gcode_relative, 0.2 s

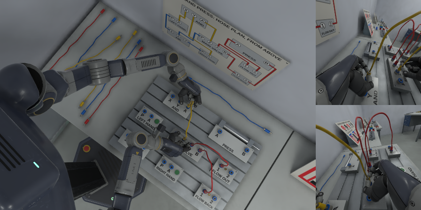R 439 -97 68, 72 12 -68, 16 -99 0, 2, tips 18 34 106, 19 58 109, 7 45 63, -10 43 56, -22 42 51. L 525 13 64, -45 -57 -68, -78 63 -1, 2, tips 18 -34 106, 18 -58 108, 6 -45 63, -10 -43 56, -22 -41 51. Base. Camera 289 -117 1237, 10 17 -98, 86 -50 0

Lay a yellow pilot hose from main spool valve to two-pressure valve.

T1 G91 G1 X0.0 Y-0.5 Z-2.1 A0.0 B0.0 C0.0 S0.0
T1 M100 (thumb) 0.0 4.9 -2.9
T1 M100 (index) 0.7 -5.0 -3.0
T1 M100 (middle) 0.0 0.0 1.9
T2 G91 G1 X0.3 Y0.6 Z-2.2 A0.0 B0.0 C0.0 S0.5
T2 M100 (thumb) 1.1 -11.0 -7.0
T2 M100 (index) 2.8 9.1 -7.0
T2 M100 (ring) 0.1 0.1 1.1
T2 M100 (little) -0.3 0.0 1.2
